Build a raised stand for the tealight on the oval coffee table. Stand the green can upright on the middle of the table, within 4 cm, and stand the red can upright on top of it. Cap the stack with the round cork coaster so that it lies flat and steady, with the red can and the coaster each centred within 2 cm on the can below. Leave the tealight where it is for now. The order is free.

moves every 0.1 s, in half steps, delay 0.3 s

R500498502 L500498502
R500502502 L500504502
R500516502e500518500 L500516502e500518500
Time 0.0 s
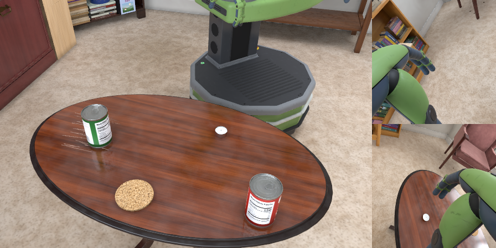C539 R528596505500600500549500413118t515472641i523610644m506610644e497483600 L638599524500600500451500587118t515527641i523390644m506390644e653483618

R500534502e500536500 L500534502e500536500
R500550502e500550498 L500550502e500550500
R500558502e496552493 L502558502e497552495
R500556502e497550495 L502556502e497550495
R500548502e500548498 L500550502e500548498
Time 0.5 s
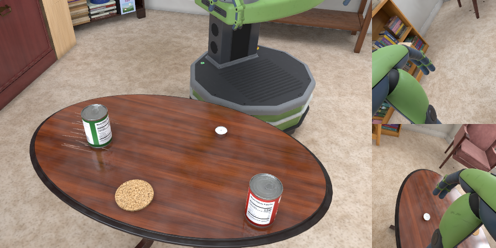C539 R528600505500600500549500413118t515472641i523610644m506610644e497488599 L638603524500600500451500587118t515527641i523390644m506390644e653489617

R500544502e500548502 L498544502e500548502
R500540502e501548506 L500542502e503548503
R500530502e503544512 L500530502e504542509
L500514502
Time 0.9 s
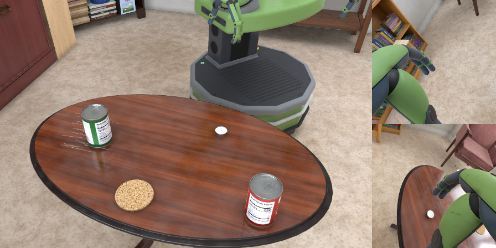C539 R528611505500600500549500413118t515472641i523610644m506610644e497497598 L639613524500600500451500587118t515527641i523390644m506390644e653498617

R500502502
hold
hold
hold
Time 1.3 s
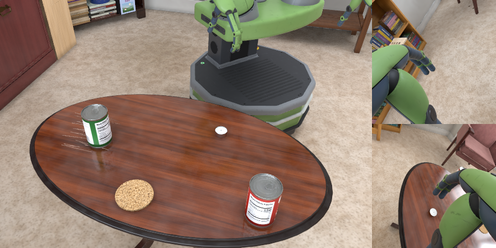C539 R528616505500600500549500413118t515472641i523610644m506610644e497503600 L638618524500600500451500587118t515527641i523390644m506390644e653503618

hold
R490506484500504500500
R477516462500506500500
R461528435500510500500
R454534420500514500500e514504407
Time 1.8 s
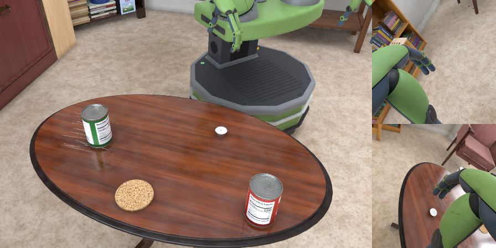C539 R528616504500600500549500413118t515472641i523610644m506610644e497503599 L638619524500600500451500587118t515527641i523390644m506390644e653503618

R454534420498514500500e530502403
R457530427498512500500
R459526435498512502500
R455526428498512502500e578502399
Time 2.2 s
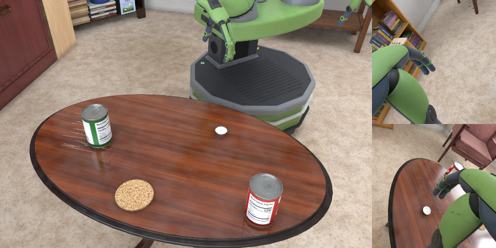C539 R521621492501600501543501410118t515472641i523610644m506610644e500504583 L638619524500600500451500587118t515527641i523390644m506390644e653503618

R451530419498514500500e580514388
R445538408498516500500e571532378
R444540404498516500500e559544378
R444540402498516500500e546554385
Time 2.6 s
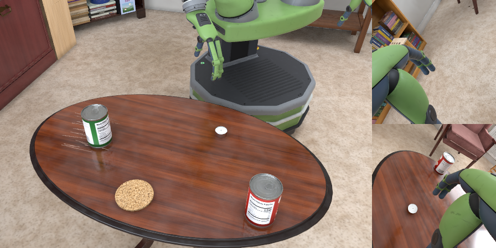C539 R513627479500600501536501407118t515472641i523610644m506610644e513504564 L639619524500600500451500587118t515527641i523390644m506390644e653503618

R444538402498516500500e536562392
R444540402498518500500e527570398
R444538402498518500500e520576405
R444540402498518500500e513582409
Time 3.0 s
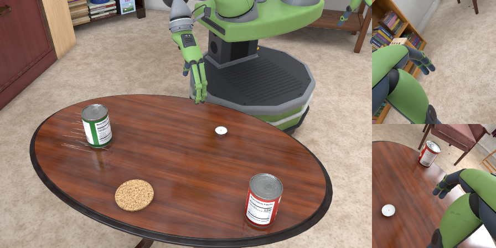C539 R504634463500600501528501404118t515472641i523610644m506610644e521511547 L638619524500600500451500587118t515527641i523390644m506390644e653503618

R441540400498518500500e508588414
R441538400498518500500e501594420
R441538400498516500500e496600427
R441538400496516501500e491606432
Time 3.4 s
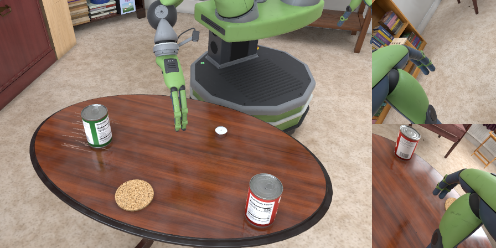C539 R493642444500600501517501401118t515472641i523610644m506610644e526525528 L638619524500600500451500587118t515527641i523390644m506390644e653503618

R441538400496518501500
R441538400496518501500
R442536402498518500500
R448532411498516500500
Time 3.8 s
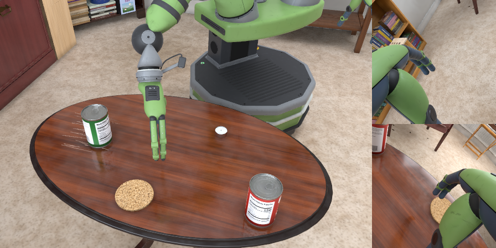C539 R480651423500600501505501400118t515472641i523610644m506610644e525549511 L638619524500600500451500587118t515527641i523390644m506390644e653503618

R457526425498514500500
R473516451
R487504476
hold
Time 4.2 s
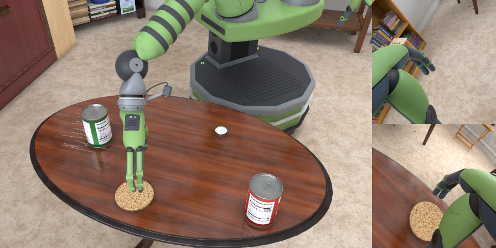C539 R470659406501600501495501400118t515472641i523610644m506610644e518572504 L638619524500600500451500587118t515527641i523390644m506390644e653503618

hold
hold
hold
hold
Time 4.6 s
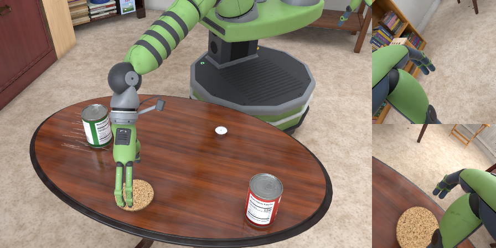C539 R468660401500600500493500400118t515472641i523610644m506610644e516577503 L639619524500600500451500587118t515527641i523390644m506390644e653503618

hold
R501494504
hold
R500494502
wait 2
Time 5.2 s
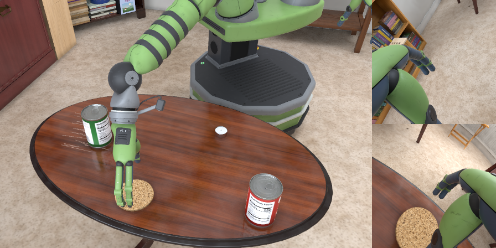C539 R468660401500600500492500400118t515472641i523610644m506610644e516577503 L638619524500600500451500587118t515527641i523390644m506390644e653503618

R501500504
R501520504
R501542506
R501554506500502502500
